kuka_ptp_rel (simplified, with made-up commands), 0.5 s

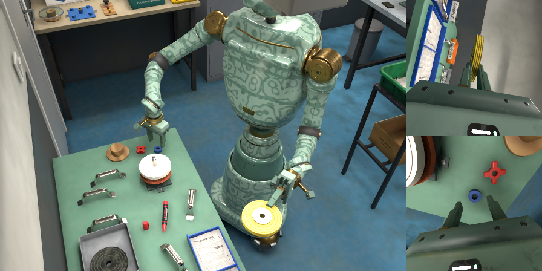R joints 50 42 -56 97 95 -113 78, 465 -252 61, 1 0 -100, 6 -100 0, 56. L joints 5 1 18 112 45 -30 65, 551 347 203, 100 4 0, 0 0 100, 13. Torso joints 374. Base. Camera 1263 638 1220, -57 -45 -69, -62 78 0

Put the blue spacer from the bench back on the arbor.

R: PTP_REL {A1 -4.68, A2 -2.35, A3 0.55, A4 -4.65, A5 -7.67, A6 6.32, A7 -5.84}
L: PTP_REL {A1 0.02, A2 -0.04, A3 0.04, A4 0.12, A5 -0.02, A6 -0.13, A7 0.07}
L: GRIP(0.4)
